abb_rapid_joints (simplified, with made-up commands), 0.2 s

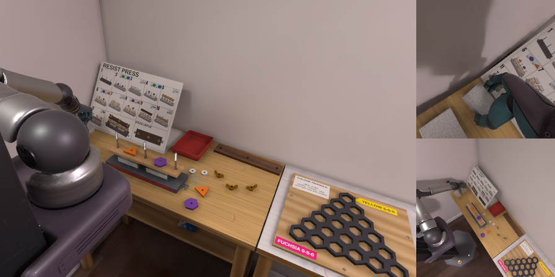R joints -86 82 -57 85 102 24 -36, 479 449 56, 1 0 -100, 91 41 1, 56, tips 15 11 124, 24 84 125, 6 80 125, -11 43 56, -22 42 50. Torso joints 800. Base. Camera -204 -398 700, 77 30 -56, 41 -91 8
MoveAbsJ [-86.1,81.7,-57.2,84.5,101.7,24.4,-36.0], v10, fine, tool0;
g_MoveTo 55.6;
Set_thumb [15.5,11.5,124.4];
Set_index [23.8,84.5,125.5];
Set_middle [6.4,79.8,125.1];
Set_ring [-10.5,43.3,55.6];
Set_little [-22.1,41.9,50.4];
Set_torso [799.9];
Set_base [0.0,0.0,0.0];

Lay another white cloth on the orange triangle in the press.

MoveAbsJ [-88.0,75.2,-60.1,91.2,99.5,27.4,-38.7], v200, fine, tool0;
g_MoveTo 41.0;
Set_thumb [16.2,20.9,124.4];
Set_index [23.5,76.4,125.4];
Set_middle [6.3,77.4,124.9];
Set_ring [-10.8,43.6,55.4];
Set_little [-21.7,41.9,50.4];
Set_torso [799.0];
Set_base [-0.1,0.1,0.0];
